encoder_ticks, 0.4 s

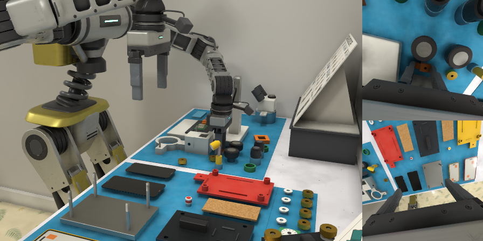R joints 94 68 -77 114 -82 105 -133, 380 -300 1037, 0 0 -100, 0 -100 0, 110. L joints 65 30 -93 91 68 -76 65, 430 114 757, 0 0 -100, 2 -100 0, 39. Torso joints 403. Base. Camera 723 -1021 1211, -34 89 -30, 93 36 1
3117,2825,1172,3350,1121,3238,540,110,2792,2393,992,3083,2821,1187,2788,39,403,0,0,2048

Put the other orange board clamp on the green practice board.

3117,2825,1173,3351,1121,3238,541,110,2830,2422,1020,3149,2853,1132,2806,33,403,0,0,2048
